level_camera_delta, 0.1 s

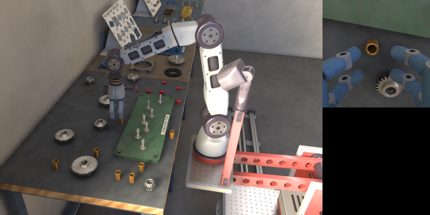R -166 767 1104, 0 100 0, 4 0 -100, 40, tips 18 -28 147, 18 28 147, -18 28 147, -18 -27 146. Base. Camera 826, 2 55 83, 100 -3 0

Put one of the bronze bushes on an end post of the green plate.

R500500500500500500501t500500500i500502500m500502500r500498500 B500500500
